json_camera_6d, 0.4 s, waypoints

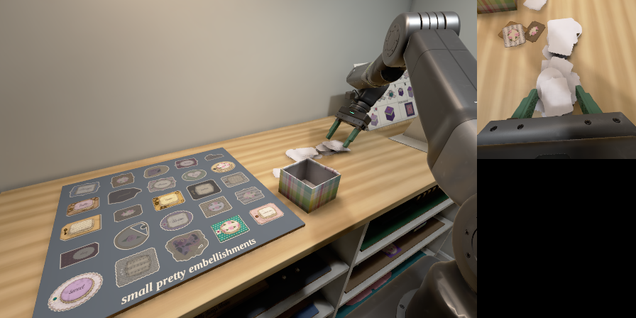R 374 -72 865, -51 84 18, -50 -46 73, 68. Base. Camera 403, -1 -87 -49
{"arm": {"position": [0.374, -0.072, 0.865], "rotation": [-0.697, -0.289, -0.656, -0.500, -0.461, 0.733], "gripper": 0.068}, "base": [0.000, 0.000, 0.000]}

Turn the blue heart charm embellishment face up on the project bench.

{"arm": {"position": [0.374, -0.068, 0.866], "rotation": [-0.697, -0.288, -0.657, -0.500, -0.461, 0.733], "gripper": 0.065}, "base": [0.000, 0.000, 0.000]}
